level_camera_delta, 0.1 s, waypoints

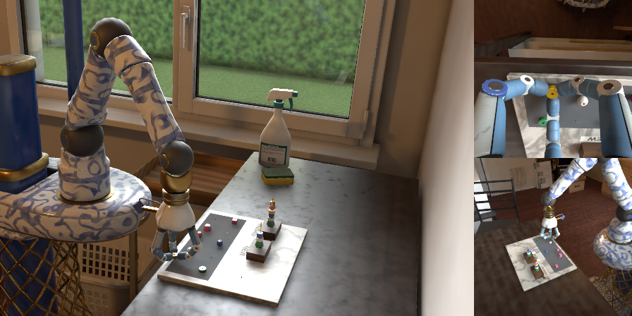R -105 710 1101, 0 100 0, 72 0 70, 14, tips 0 -16 132, 12 7 132, -13 7 132. Base. Camera 731, 2 38 93, 100 -6 0

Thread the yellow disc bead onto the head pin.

R509485502500500500486t500502499i498499498m502499498 B501500500
